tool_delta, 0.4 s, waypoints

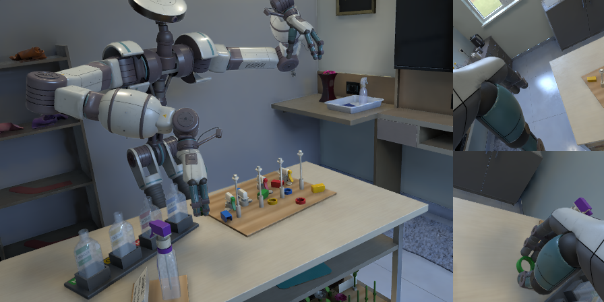R -124 524 1107, 0 100 0, 6 0 -100, 28, tips 21 33 154, 34 81 155, 9 81 155. L 300 188 1769, 0 100 0, -68 0 73, 119, tips 21 14 152, 30 -130 154, 6 -130 154. Base. Camera 656, -3 31 95, 100 9 0

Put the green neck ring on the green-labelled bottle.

R365561459501500474485t500505499i500498499m499498499 L500500500500500500500
